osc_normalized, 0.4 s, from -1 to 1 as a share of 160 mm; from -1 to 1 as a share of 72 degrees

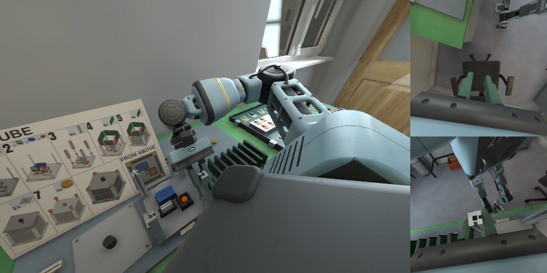R 288 -233 953, -69 26 -68, 34 94 1, 19. L 346 381 1083, 0 0 -100, -97 25 0, 26. Base. Head -55 38. Camera 178 -71 1277, 45 -65 -62, -82 -57 0

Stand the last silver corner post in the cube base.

[0.003, 0.001, -0.225, -0.001, -0.006, 0.001, 1.00, 0.000, 0.000, 0.000, 0.000, 0.000, 0.000, 0.53, 0.000, 0.000, 0.000, 0.000, 0.000]
